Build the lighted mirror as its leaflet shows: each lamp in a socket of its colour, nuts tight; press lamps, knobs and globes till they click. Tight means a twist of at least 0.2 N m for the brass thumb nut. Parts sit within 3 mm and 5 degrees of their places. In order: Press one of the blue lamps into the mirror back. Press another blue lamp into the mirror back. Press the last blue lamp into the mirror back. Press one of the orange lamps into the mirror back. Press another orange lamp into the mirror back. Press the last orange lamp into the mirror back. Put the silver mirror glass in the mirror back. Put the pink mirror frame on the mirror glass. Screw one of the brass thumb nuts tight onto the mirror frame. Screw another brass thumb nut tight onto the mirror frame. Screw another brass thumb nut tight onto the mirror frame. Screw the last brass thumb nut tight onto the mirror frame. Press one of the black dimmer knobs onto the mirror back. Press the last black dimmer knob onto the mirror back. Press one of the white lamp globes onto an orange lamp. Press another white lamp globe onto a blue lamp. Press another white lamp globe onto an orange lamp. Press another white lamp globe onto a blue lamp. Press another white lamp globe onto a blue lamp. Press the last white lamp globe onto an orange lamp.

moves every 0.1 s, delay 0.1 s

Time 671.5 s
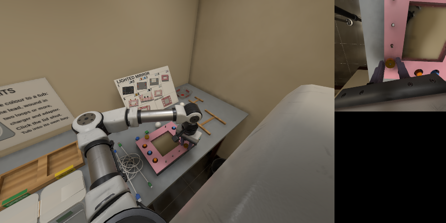C540 R524638338500600500414500550032e436578319 E462540

R500500500500437500500e499499500
R500500500500437499500
R500500500500438499500
R500500500500438500500
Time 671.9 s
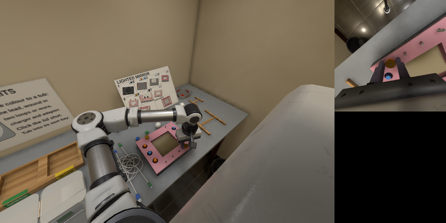C540 R524638338500600500407500464032e436577319 E462540

R500500500500438500500
R500500500500438499500
R500500500500438499500
R500500500500437500500
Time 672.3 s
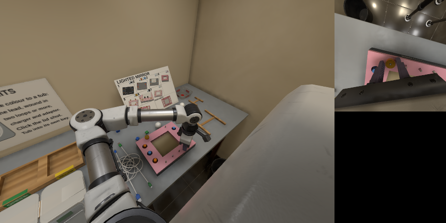C540 R524638338500600500469500405032e436574319 E462540

R500500500500437500500
R500500500500438499500
R500500500500438499500
R500500500500438499500
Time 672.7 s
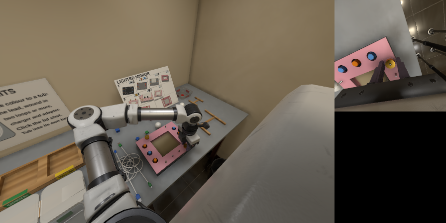C540 R524638338500600500554500416032e436571318 E462540

R500500500500438500500
R500500500500438500500e500493499
R500499500500437500500
R500500500500437499500
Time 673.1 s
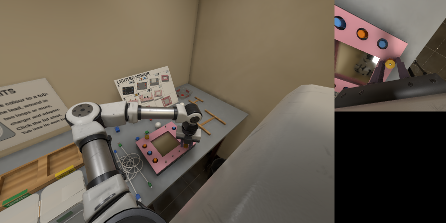C540 R524638338500600500599500489032e437568318 E462540

R500500500500438499500
R500500500500438500500
R500499500500438500500e501492499
R500500500500441500485
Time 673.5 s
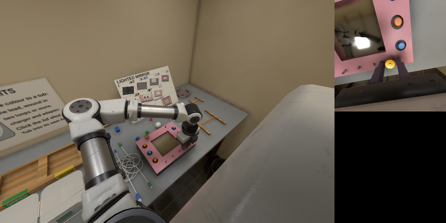C540 R524638338500600500571500570032e437563317 E462540

R500500500500458499500
R500500500500478500500
R500500500500492500500
hold
